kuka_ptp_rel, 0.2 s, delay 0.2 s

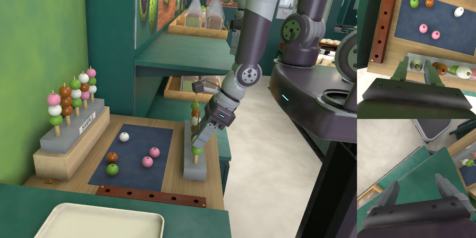R joints 54 -1 18 126 0 37 -29, 219 -405 259, 0 0 -100, 43 90 0, 94. L joints -31 13 55 111 -145 25 -1, 358 72 86, 44 2 -90, 5 -100 0, 42. Torso joints 783. Base. Camera 393 740 450, 3 -91 -42, -99 -8 9

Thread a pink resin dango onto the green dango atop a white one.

L: PTP_REL {A1 1.89, A2 0.77, A3 -4.30, A4 0.07, A5 2.64, A6 -3.16, A7 -4.67}
